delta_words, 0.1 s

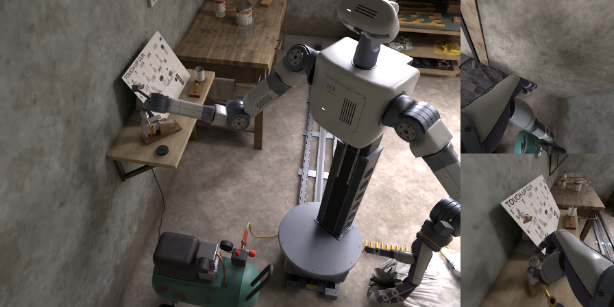R -413 1032 1211, -62 77 15, 23 0 97, 20, tips 15 23 124, 15 71 125, 6 44 71, -10 41 63, -21 39 56. L 328 863 374, -88 47 10, -15 -46 87, 96, tips 15 12 123, 21 -106 124, 4 -106 125, -13 -107 122, -28 -104 102. Base. Camera 1215, -3 74 67, 100 3 0

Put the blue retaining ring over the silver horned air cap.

R right 5 up 30 away 7 ccw 2 tipright 1 open 13t500491500i500510500m500500502r500500502l500500502 L right 0 B500500500
